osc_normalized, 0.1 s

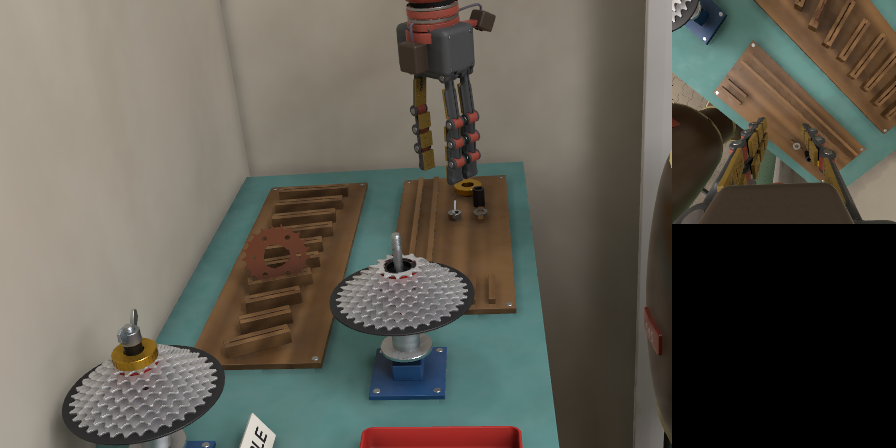R 408 -242 126, 0 2 -100, 64 -77 -2, 54. Base. Camera 446 867 577, 9 -90 -43, -99 -4 -12

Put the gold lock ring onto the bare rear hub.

[-0.028, -0.124, -0.036, -0.004, 0.004, 0.111, 0.19, 0.000, 0.000, 0.000]
